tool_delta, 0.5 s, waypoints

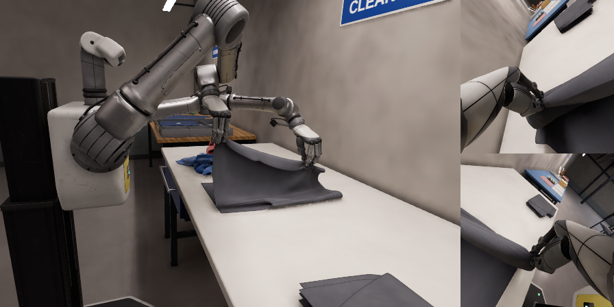R -25 184 913, 0 100 -1, 40 -1 -92, 0, tips 16 38 135, 26 53 135, 2 52 136, -11 51 131. L 309 287 1027, 14 99 -3, -54 11 83, 0, tips 17 -42 135, 29 -54 135, 5 -53 136, -11 -51 132. Base. Camera 1227, 1 24 97, 100 -3 0

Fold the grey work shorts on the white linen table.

R503451543495501500500t504532486i494483492m503489494r500501500 L498512523503497508500t502483494i494507497m500505497r500500500 B500500500
